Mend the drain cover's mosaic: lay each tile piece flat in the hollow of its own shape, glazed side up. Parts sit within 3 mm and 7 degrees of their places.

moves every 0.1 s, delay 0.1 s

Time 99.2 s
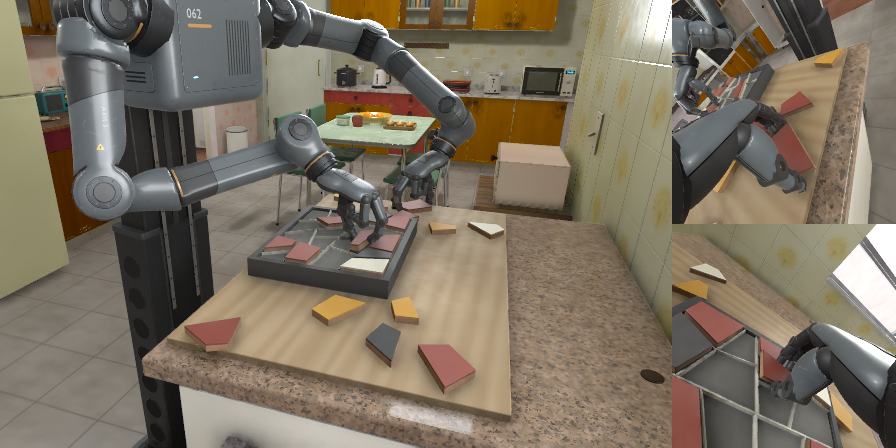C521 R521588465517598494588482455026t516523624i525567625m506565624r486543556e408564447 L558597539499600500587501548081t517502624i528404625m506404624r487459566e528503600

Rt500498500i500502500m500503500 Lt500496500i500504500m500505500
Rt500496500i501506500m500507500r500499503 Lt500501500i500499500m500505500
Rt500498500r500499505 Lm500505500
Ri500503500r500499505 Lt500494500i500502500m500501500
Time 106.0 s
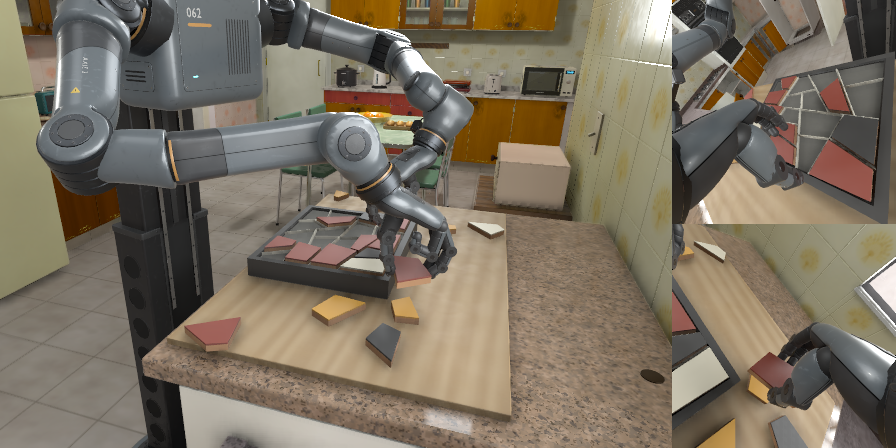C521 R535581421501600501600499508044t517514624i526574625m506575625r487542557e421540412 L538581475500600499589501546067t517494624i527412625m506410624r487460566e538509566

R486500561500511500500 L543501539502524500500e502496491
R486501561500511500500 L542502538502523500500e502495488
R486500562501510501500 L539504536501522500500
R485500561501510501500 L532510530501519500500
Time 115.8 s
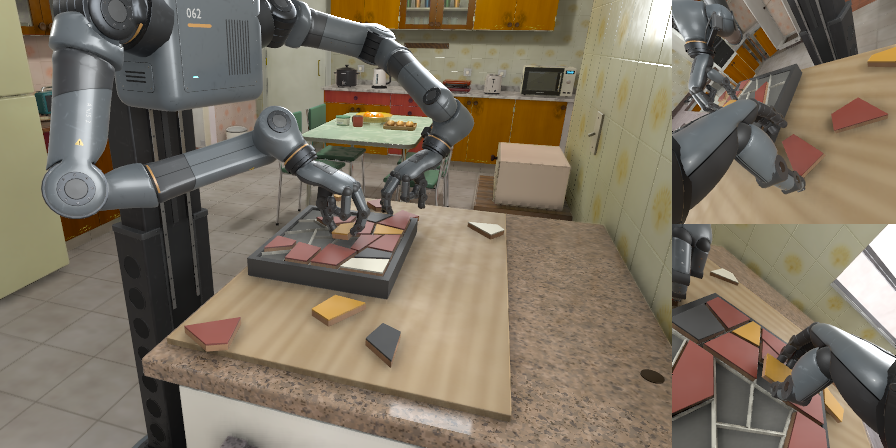C521 R512584466516599496592483464029t517523624i525568624m506569624r487542557e401561439 L548592516499600500588501547080t516501623i528405625m506405625r487460566e531505592

Le491522506
Le489525506
Le489525504
L500500500e488526503
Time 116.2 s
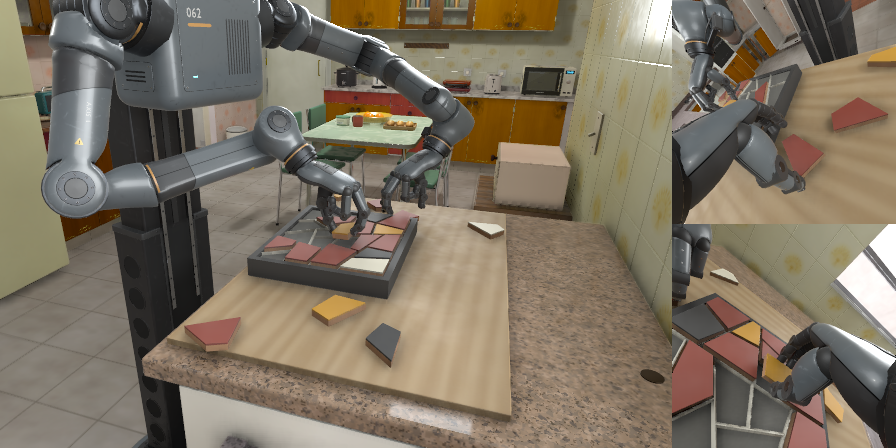C521 R512584466516599496592483464029t517523624i525568624m506569624r487542557e401561439 L548592516498600500588501547080t516501623i528405625m506405625r487460566e528513594

L501500500500500499500e488526501
Le487525500
L500500500
Le497507499
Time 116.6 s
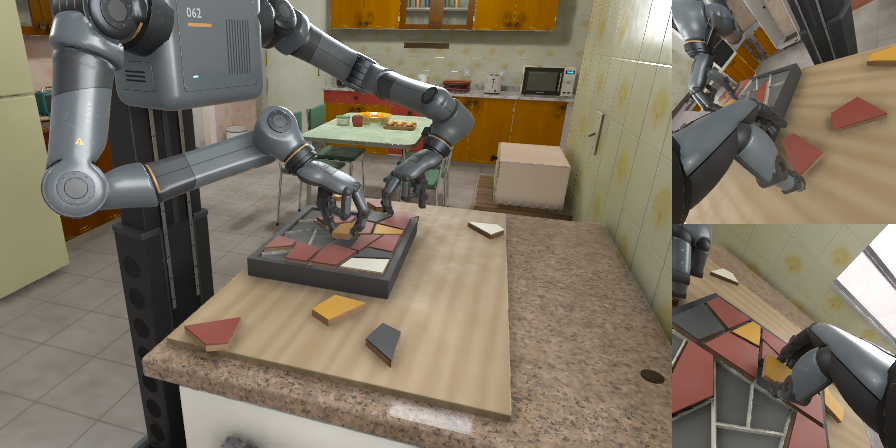C521 R512584466516599496592483464029t517523624i525568624m506569624r487542557e401561439 L548592516499600499588501547080t516501623i528405625m506405625r487460566e523524595

hold
hold
L500499500
hold
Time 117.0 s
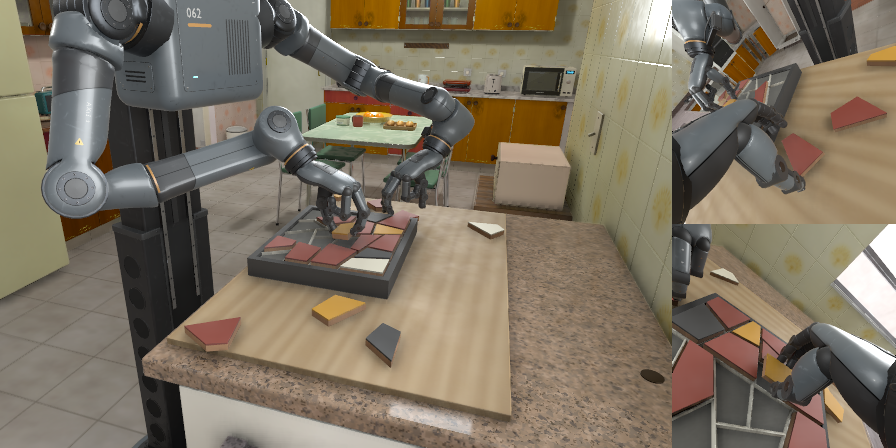C521 R512584466516599496592483464029t517523624i525568624m506569624r487542557e401561439 L548592516499600500589501546080t516501623i528405625m506405625r487460566e522526595

R499501500 L499502500
R498503500499499500500 L498505500
R498505500 L498508499500500501500
R499505500 L499509499
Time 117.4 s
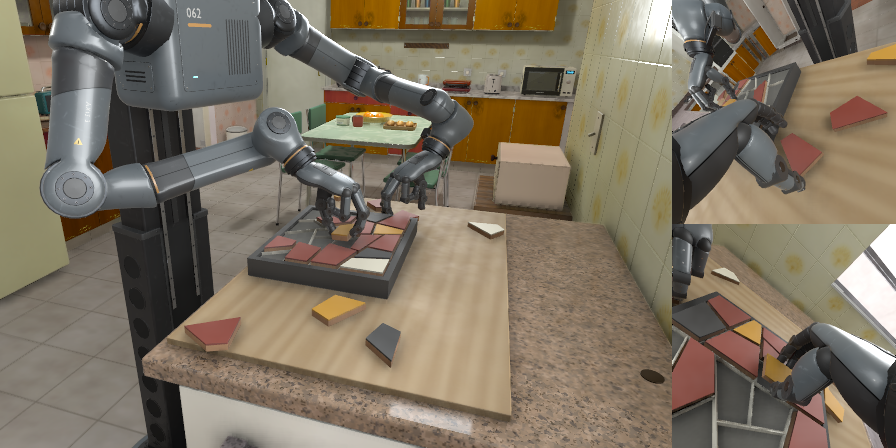C521 R511585466517599495592483465029t517523624i525568624m506569624r487542557e400561439 L548593516499600500589501547080t516501623i528405625m506405625r487460566e522526595

R500505500 L500509500
R500504500 L500508501
R500503500e500499497 L500506500
R499502500t500510498i500496500m500495499r500501499 L500504500t500497500i500504500m500503500
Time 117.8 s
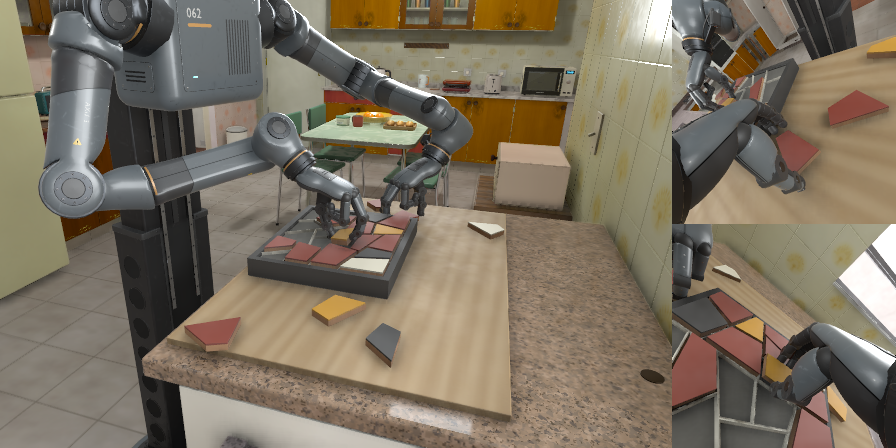C521 R511587466516599495592483465029t517523624i525568624m506569624r487542557e400561439 L548597516498600500589502546080t516501623i528405625m506405625r487460566e522528594

Rt500503500i500499500m500498500r500501500 Lt500495500i499506500m500505500
Rt500499500i500501500m500501500r500499500 Lt500495500i499506500m500505500
R500500500t500499500r500499501 Lt500495500i499506500m500505500
Rt500498500i500502500m500502500 Lt500495500i499506500m500505500
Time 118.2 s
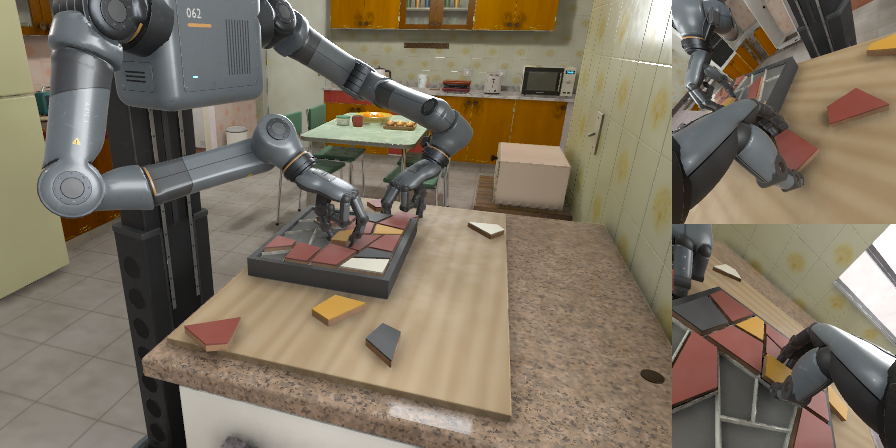C521 R511588466516599495592483465032t517521624i526569625m506570625r487542557e399560438 L548598516498600500589502546070t516497623i527411625m506410625r487460566e522528593

Rt500498500i500502500m500502500 Lt500495500i499506500m500505500
Rt500495500i501506500m500506500r500499503 Lt500499500i500501500m500501500
Rt500496500m500506500r500499505 Lt501494500i500502500m500502499r500500499
Rt500498500i500504500r500499506 Lt501488500i500505500m500504499r500500497
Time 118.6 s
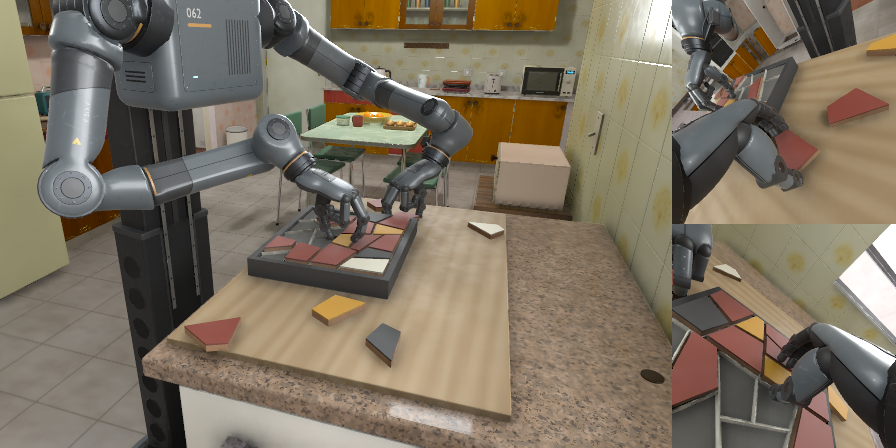C521 R511588466516599495592483465040t517518624i526574625m506574625r487541559e399560438 L548598516498600500589502546066t516496623i527414624m506413625r487460566e522528593

Ri500502500r500499506 Lt501485500i500507500m500506499
R500499500 L500499500r500500497
R500496500 L500495500t501485500i499509500m500507500r500500497
R500491499r500500501 L500490500r500500497
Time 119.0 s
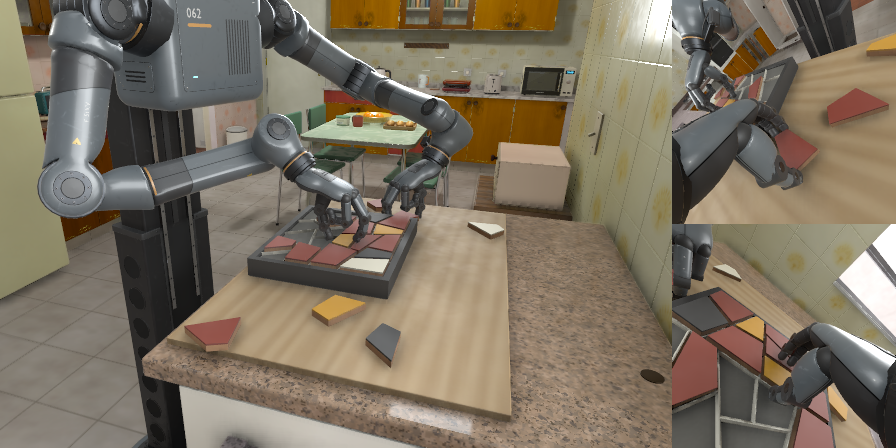C521 R511587466516599495592483465044t517517624i526576625m506577625r487540566e400560438 L548597516498600500589502546064t516494623i527414624m506413624r487460563e522528593

R502487495 L500483500500499500500r500500497
R504485490500501501500t500498500i500503500m500502500 L499477499500497500500
R506488482t500495500i500505500m500504500 L499474496500492500500i499508500m500507499r500499497
R509492475501501501500t500496500m500504500 L499474493499487500500
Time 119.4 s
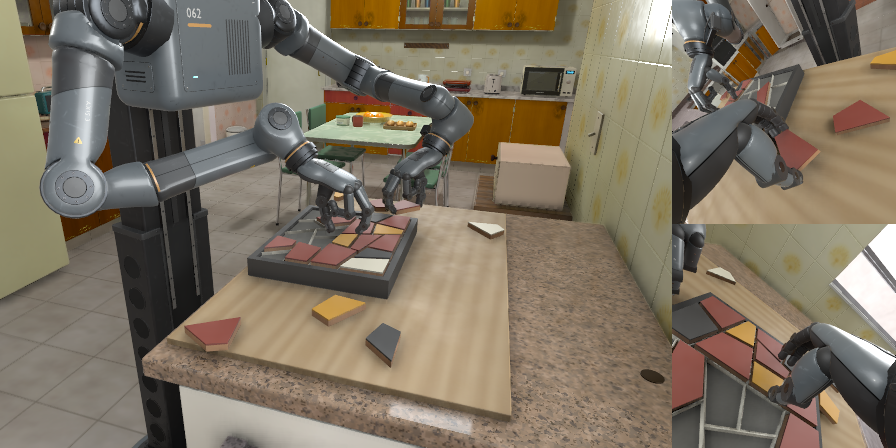C521 R512582462516599495592484464046t517516624i526578625m506578625r487540566e401560437 L548589516498600499587502550064t516494624i527415625m506413625r487460560e522526595

R510496469501501502500 L498478490499480500500
R511499465501501502500 L496484488499474500500r500499499
R511499464500502501500e505491484 L494491488498470500500
R510500465500502501500 L493496489498468500500
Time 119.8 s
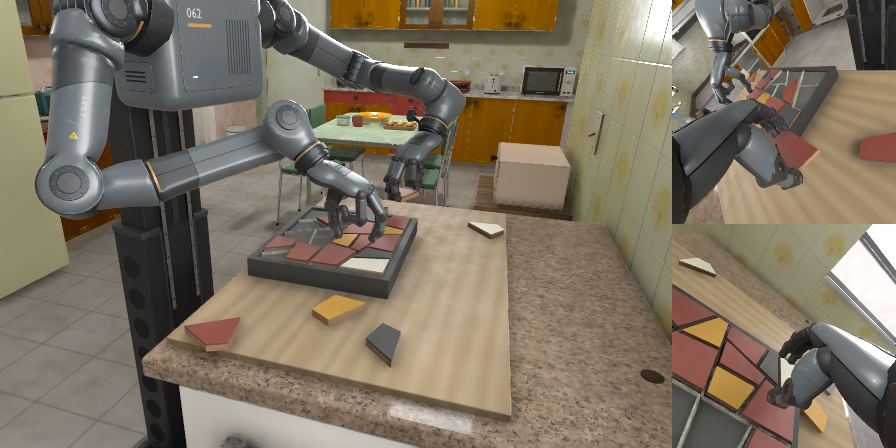C521 R517581448513599496592487462052t517513624i527581625m506581625r487540566e404558432 L547581511499600498566502575064t516494624i527415625m506413625r487458557e519522602

R509499465501501502500 L491499490498468500500e485491522
R508499466501501502500 L488500490498468500500
R508499467500502501500 L486500491498468499500
R506500467500502502500 L484500492498468499500
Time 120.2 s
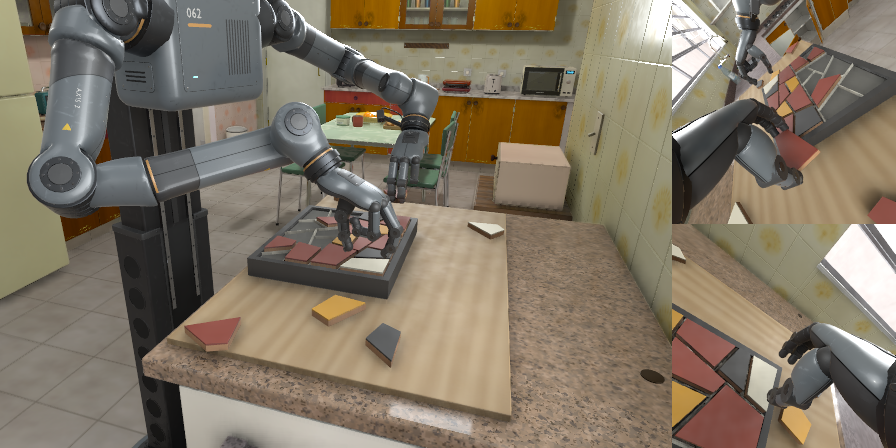C521 R521581434510599497591489460052t517513624i527581625m506581625r487540566e406554426 L543581507501600496522504597064t516494624i527415625m506413625r487458557e513519610

R506499467501501502500 L482499493498468499500e472519512
R505499468501501501500 L480499494498468498500
R504499469500502501500 L480499495498468498500
R503500468500502502500 L478499496498467498500
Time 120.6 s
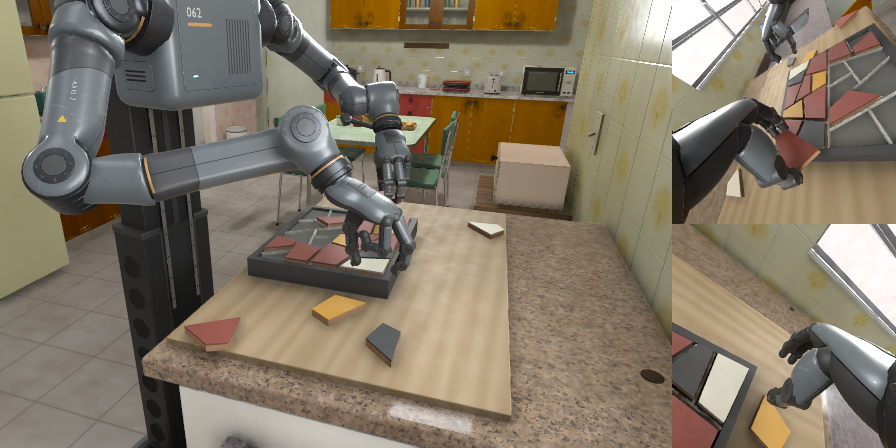C521 R523581419508600498591492458052t517513624i527581625m506581625r487540566e408551422 L535581504504600495475506597064t516494624i527415625m506414625r487458557e502526616

R503502469501501502500 L477499498499467498500
R502504470501501501500 L476499499500467498500
R501510470501502501500 L474500500500467498500
R500515472500502502500 L472502501501468498500
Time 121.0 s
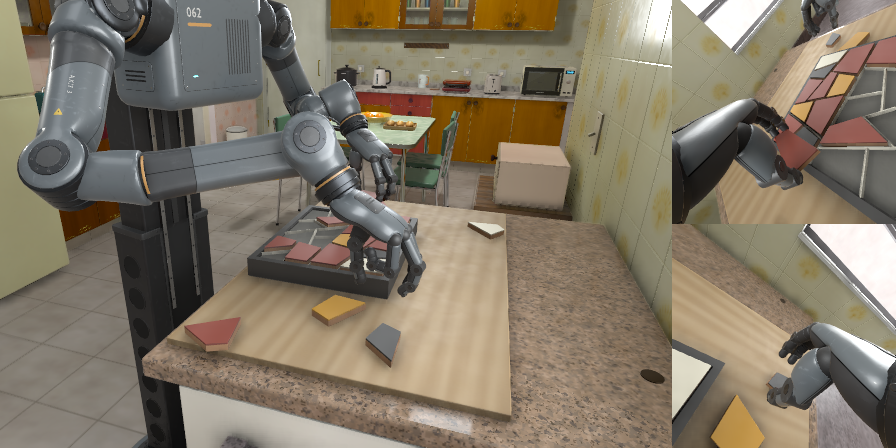C521 R524582406505600499590495457052t517513624i527581625m506581625r487540566e410548418 L524580503509600496433509573064t516494624i527415625m506414625r487458557e481545611

R500518476 L474506502501472498500
R499518480500501501500 L478509502501477499500
R499515486 L484510502501484500500
R500510492 L490509501501491500500
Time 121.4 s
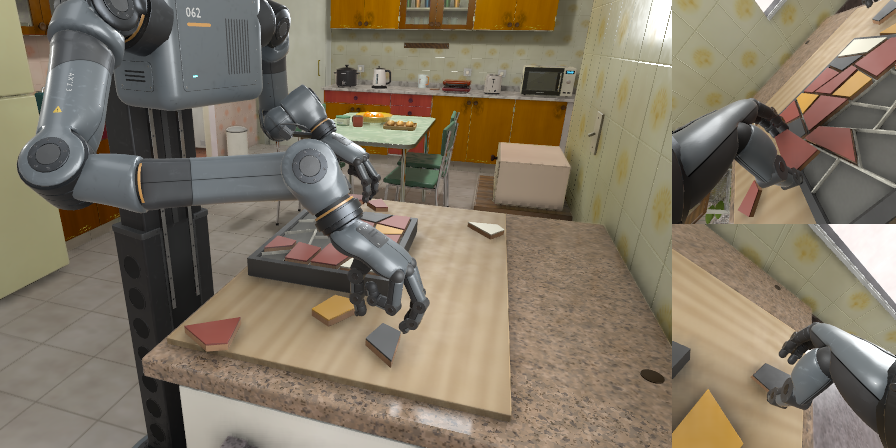C521 R524590396502600500589498455052t517513624i527581625m506581625r487540566e411547417 L514583504512599501410511543064t516494624i527415625m506414625r487458557e464556601

R500506497 L495505501500496500500
R500501500500500500500
R500500501
hold
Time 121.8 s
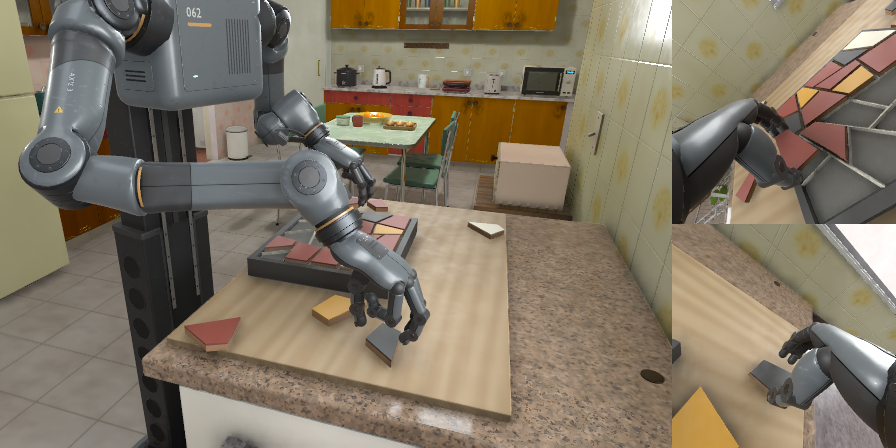C521 R524592395502600500589498455052t517513624i527581625m506581625r487540566e411547417 L512585504512599501408511537064t516494624i527415625m506414625r487458557e460557599

hold
R500502500 L500502500498499501500
R500504500 L500503500497498502500
R500507500 L499505501498498502500e500499503
R499509500 L499506500
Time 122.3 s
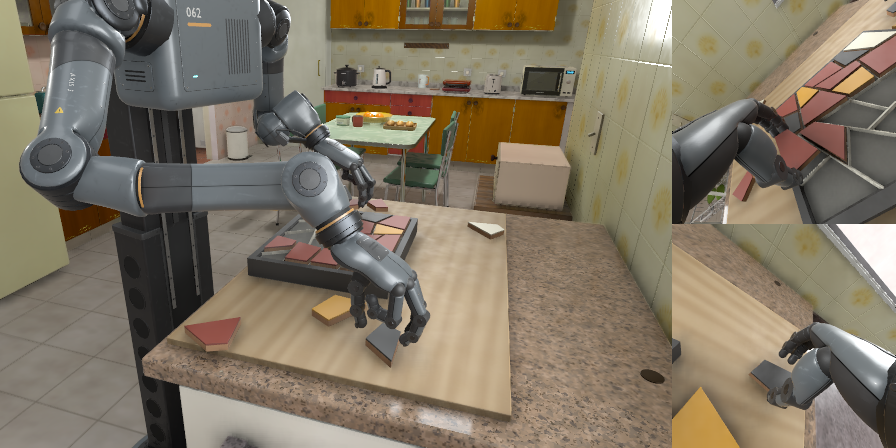C521 R524593395502600500589498455052t517513624i527581625m506581625r487540566e411547417 L512586504511599499407510536064t516494624i527415625m506414625r487458557e459556599

R499509500 L500506500
R500508500 L500505500
R500506500 L500504500
R500504501t500504500i500497500m500497500 L500503500t501489500i500506500m500505500
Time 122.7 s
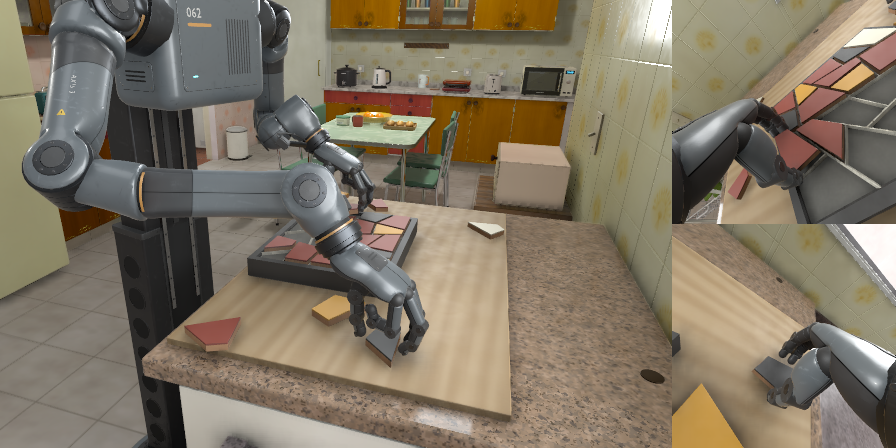C521 R524597395502600500589498455052t517513624i527581625m506581625r487540566e411548418 L512588504510600499407510535064t516494624i527415625m506414625r487458557e459556600

Rt500506500i500495500m500495500 Lt500496500i500502500m500502500
Rm500495500 Lt500501500i500499500m500499500
Rt500505500i500495500m500495500 Lt500501500i500499500m500499500
Rt500504500i500495500m500494500 Lt500501500i500498500m500498500
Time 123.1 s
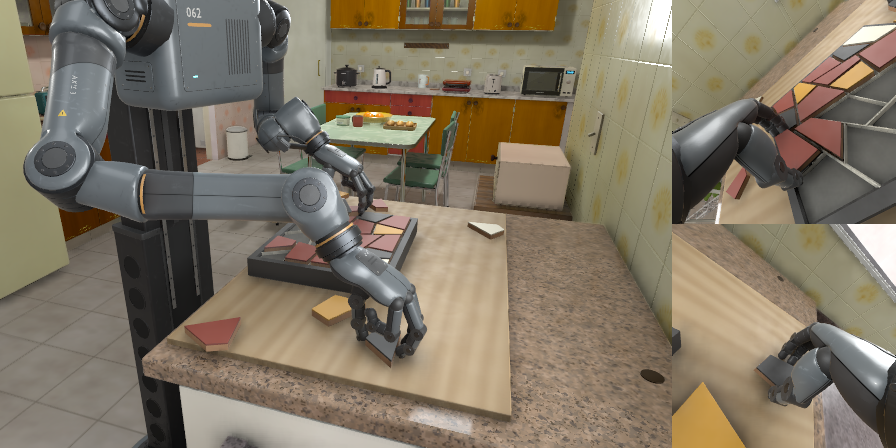C521 R524598395502600500589498455044t517517624i526577625m506577625r487540566e411548418 L512589504510600499407510535066t516496623i527414625m506413625r487458557e459556600

Rt500499500i500495500m500500499 Lt500503500i500495500m500496500r500501501
Ri500495500m500500499 Lt500505500i501493500m500494500r500501505
Rt500502499i500500499m500498499 Lr500501505
Rt501509499i500499500m500495500r500500499 Lt501502500r500501506
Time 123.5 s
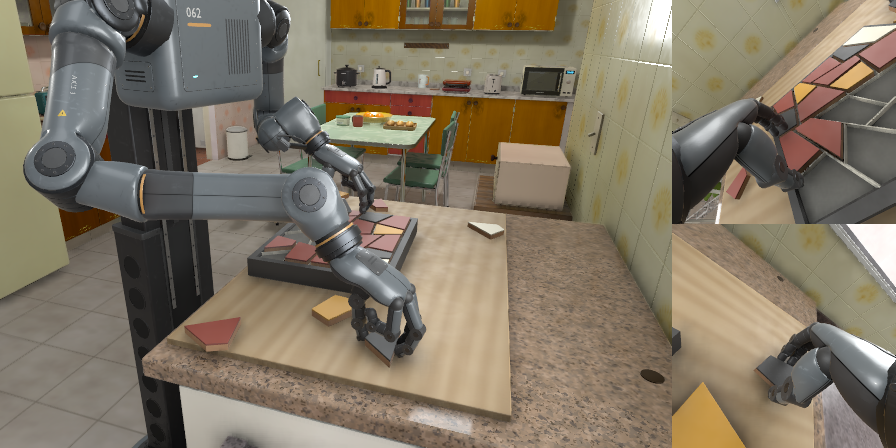C521 R524598395502600500589498455041t517516624i526572625m506576624r487540566e411548418 L512589504510600499407510535073t516498624i528409625m506409625r487459559e459556600

Rt501514498i500497499m500493499r500500497 Lr500501505
R500499500t501515497i500494499m500493498 L500499500
R500495500t501514498m500492498r500500497 L500496500r500500502
R500490500r500500497 L501491500500501500500
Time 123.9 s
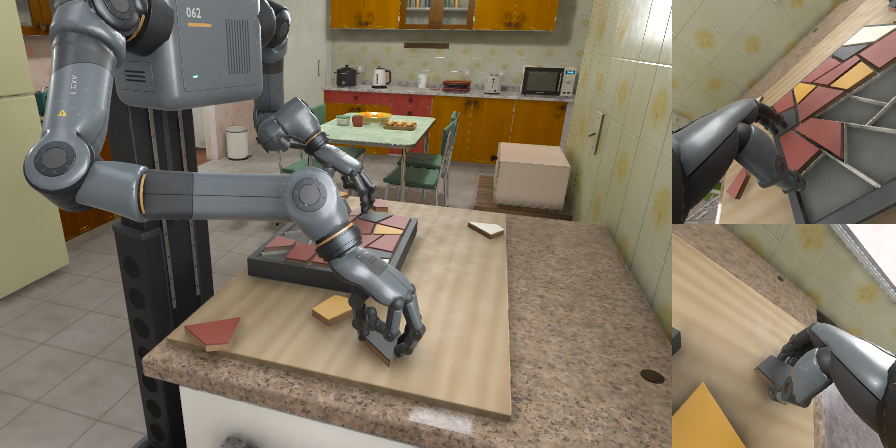C521 R524598395502600500589498455038t517519624i526572624m506575625r487540564e411548418 L512589504510600499407510535078t517501624i528407625m506406625r487460566e459556600

R499483503500498500500r500500497 L505486500500505500500r500500501
R498477507500495500500r500500497 L511484500500509500500t500497500i500502500m500503500
R497474514500490500500e493489488 L519486501500516500500t500491500i499508500m500508500
R496474522500484500500r500501497 L525490501500522501500t500488500i499511500m500512500
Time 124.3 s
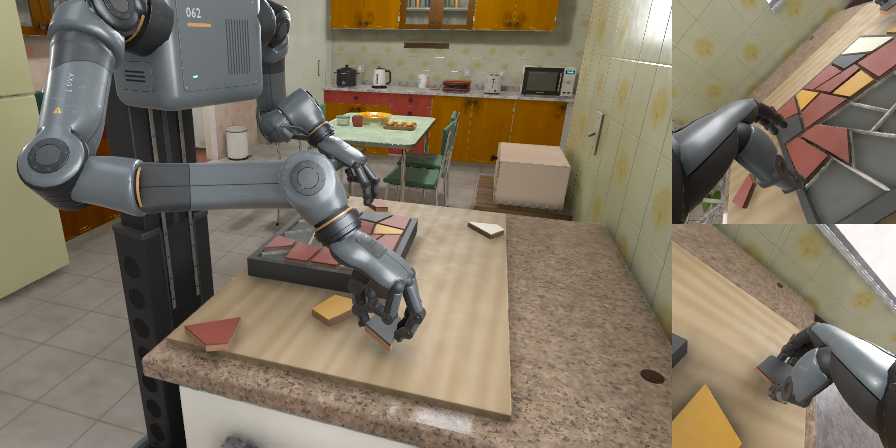C521 R523591396503600500591498458038t517519624i526572624m506575625r487540560e410547417 L514584504510600498410510541077t517500624i528407625m506407625r487460567e462556601

R494479531500478500500 L529495502500527501500t500488500i499511500m500511500
R493484537499473500500 L530498503500531501500t500497500i500501500m500501500
R492491540499471500500r500501499 L528499505501533501500t500493500i500503500m500503499r500500498
R491497541500470500500 L525500507501533501500t500498500i500503500m500503500r500499500
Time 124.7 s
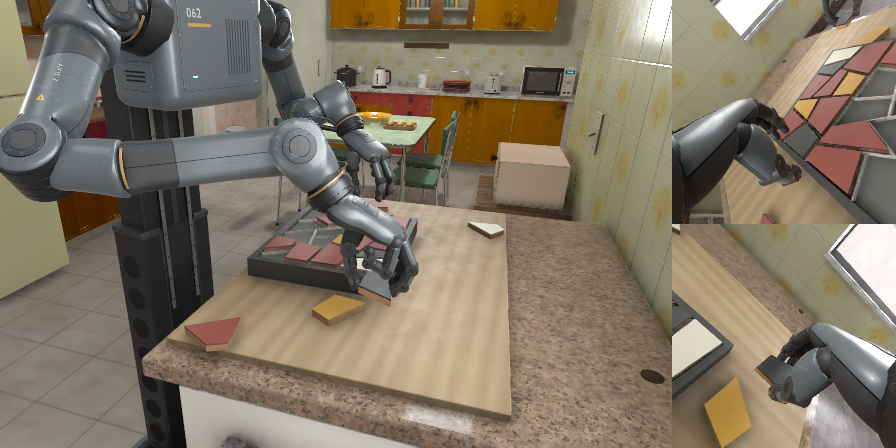C521 R521582409503600499599497488038t517519624i526572624m506575625r487541557e405541411 L527581505507600495433508573053t517488624i527418625m506418625r487460567e479547610

R490500541500469500500 L522501509500533501500i500502500m500503500r500499500
R491500540500470500500 L519501511500532501500t500493499i500505499m500505499r500500498
R491500541500470499500 L516501513501533501500t499500500i500501500m500501500r500501500
R491500541500470499500 L515501516502533501500t500501500
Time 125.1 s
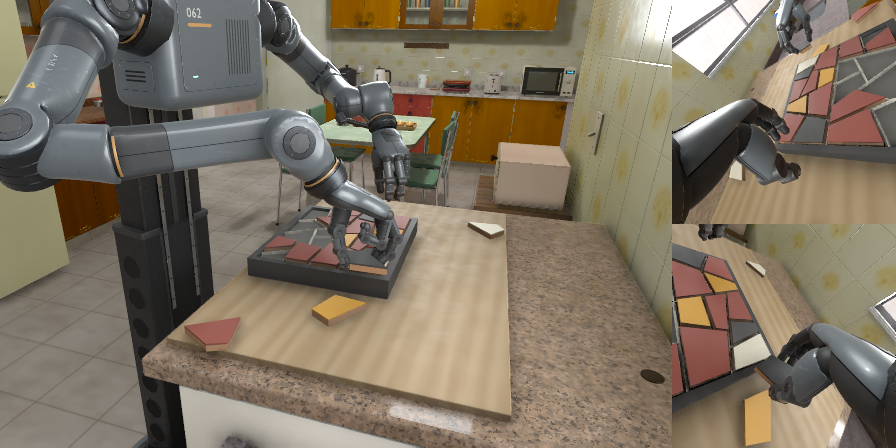C521 R517581427504600499594496533038t517519624i526572624m506575625r487542557e404537408 L536581508503600494475507597047t517484623i527421625m506421624r487459566e499525619

R491500541501469499500 L512501519502532501500r500500502e523470495
R492500540501469500500 L508501520501532501500t500502500m500499500
R491500541500470500500 L503501521501532501500
R491499541501470499500 L500501523501532501500
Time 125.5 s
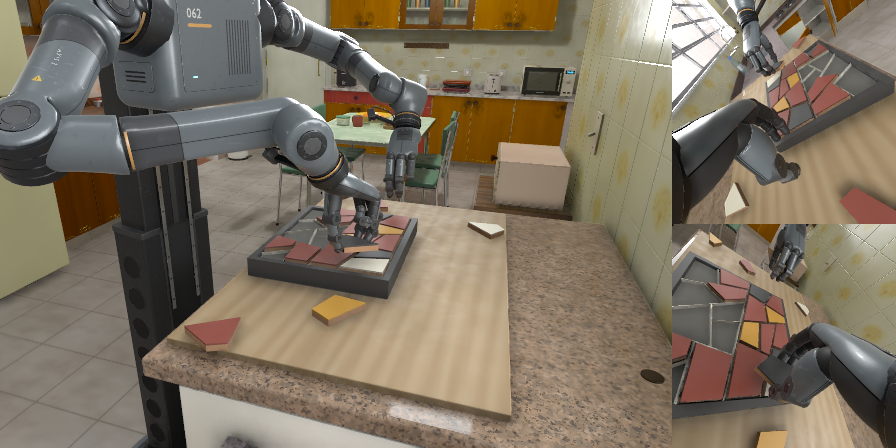C521 R513581446506600501566495575038t517519624i526572624m506575625r487542557e410534406 L542580517500600495529505595048t517485623i526421625m506421625r487460567e510510616

R491500541501470499500 L497503526502533501500
R492500540501470499500 L494506527502533501500
R492500540501470499500 L491512529502532501500
R492500540501471499500 L488517530502532500500
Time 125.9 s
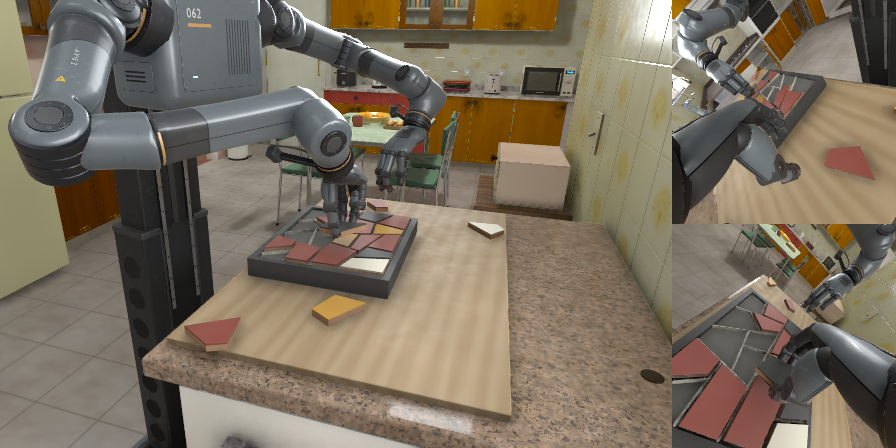C521 R509581462507600504531494595038t517519624i526572624m506575625r487542557e418535407 L541581526498600496566504575048t517485623i526421625m506421624r487460567e512512615

R493503535501475500500 L487521529502528500500
R494506528501480500500 L487520524502523500500
R496507519501486500500 L490517517502516500500
R497507511501491500500 L493511510501510500500
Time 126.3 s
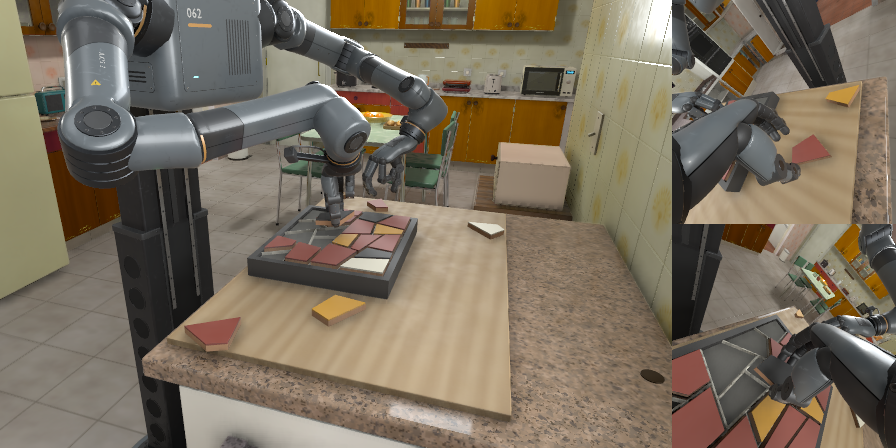C521 R506582478506600507493493600038t517519624i526572624m506575625r487542557e429536411 L536589538498600498591503541048t517485623i526421625m506421624r487460567e513514614

R498505504 L496505505
hold
R500499500 L499501500501500500500
hold
